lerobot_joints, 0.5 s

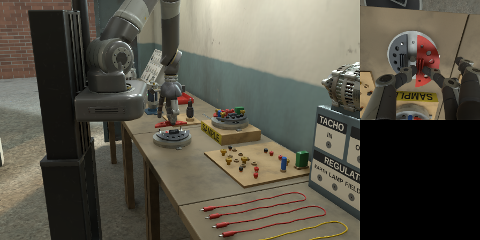R joints -44 36 22 123 157 -30 170, 252 392 904, 0 -1 -100, -31 95 0, 11, tips 0 -19 175, 30 95 176, 0 15 178, -30 96 176. Torso joints 843. Base. Camera 256 -1108 1353, 2 96 -29, 100 -3 -1
{"j1.pos": -44.0, "j2.pos": 36.3, "j3.pos": 22.4, "j4.pos": 123.2, "j5.pos": 156.9, "j6.pos": -30.3, "j7.pos": 170.2, "grip.pos": 7, "thumb_x.pos": 0.0, "thumb_y.pos": -18.9, "thumb_z.pos": 175.4, "index_x.pos": 30.3, "index_y.pos": 94.5, "index_z.pos": 176.1, "middle_x.pos": 0.0, "middle_y.pos": 15.2, "middle_z.pos": 177.5, "ring_x.pos": -30.3, "ring_y.pos": 96.5, "ring_z.pos": 175.9, "t1.pos": 843.4, "forward.pos": 0.0, "left.pos": 0.0, "turn_left.pos": 0.0}

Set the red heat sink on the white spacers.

{"j1.pos": -43.9, "j2.pos": 36.6, "j3.pos": 22.1, "j4.pos": 123.9, "j5.pos": 155.8, "j6.pos": -27.9, "j7.pos": 169.7, "grip.pos": 0, "thumb_x.pos": 0.0, "thumb_y.pos": -2.0, "thumb_z.pos": 167.9, "index_x.pos": 30.3, "index_y.pos": 94.3, "index_z.pos": 176.0, "middle_x.pos": 0.0, "middle_y.pos": -9.1, "middle_z.pos": 165.8, "ring_x.pos": -30.3, "ring_y.pos": 97.0, "ring_z.pos": 175.7, "t1.pos": 843.4, "forward.pos": 0.0, "left.pos": 0.0, "turn_left.pos": 0.0}
